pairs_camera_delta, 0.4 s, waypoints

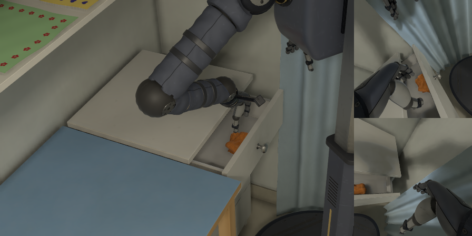R 385 -186 1849, 9 78 62, -41 -54 74, 96, tips 15 -12 123, 21 106 124, 4 106 125, -13 107 122, -28 104 102. L 196 8 1821, 6 76 65, -42 61 -67, 64, tips 15 -7 124, 21 -87 126, 4 -87 125, -13 -87 122, -27 -89 109. Base. Camera 1962, -9 -78 -62

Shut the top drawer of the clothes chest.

R: position x=+1 y=+0 z=+0 | L: position x=+31 y=+42 z=-62 rotation rx=+8.6 ry=-21.5 rz=-8.4 grip=-1 thumb thumb_x=+0 thumb_y=+1 thumb_z=+0 index index_x=+0 index_y=+1 index_z=+0 middle middle_x=+0 middle_y=+0 middle_z=+0 ring ring_x=+0 ring_y=+0 ring_z=+0 little little_x=-1 little_y=+0 little_z=+0 | base forward=+0 left=+0 turn_left=+0.0
